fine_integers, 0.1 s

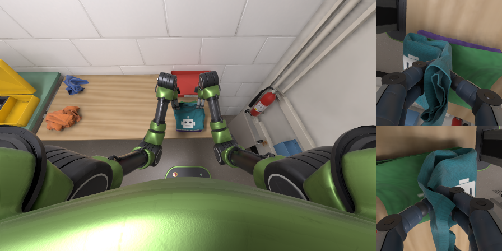R 528 -67 160, -26 12 -96, -97 1 26, 0, tips 0 -10 146, 12 4 147, -12 6 149. L 520 75 160, -25 -13 -96, 96 13 -27, 1, tips 0 10 146, 12 -7 148, -12 -9 148. Base. Head 0 66. Camera 94 0 839, 40 0 -92, 0 -100 0
52827,-6730,16037,20975,-21593,-4058,0,0,-956,14551,1152,414,14731,-1151,597,14853,52016,7506,15984,-19684,-22728,4021,75,0,962,14557,1151,-745,14779,-1151,-901,14779,0,0,0,14,11533

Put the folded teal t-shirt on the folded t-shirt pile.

55652,-6923,13589,20389,-21102,-4886,0,0,871,13644,1151,-1011,13989,-1152,-1203,13975,54830,7415,13539,-19141,-22046,4859,0,0,-985,13609,1151,860,14002,-1151,741,14013,0,13,0,18,11531
